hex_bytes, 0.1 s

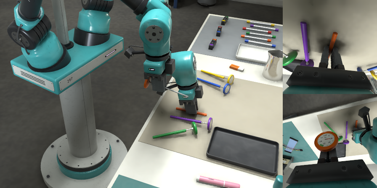R 58 554 788, 9 100 -4, 39 0 92, 3. L 190 734 902, 24 97 -8, 33 0 94, 11. Camera 750, 0 59 80, 100 -1 0

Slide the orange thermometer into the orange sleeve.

800800800800800800FFE800800800800800800FFF
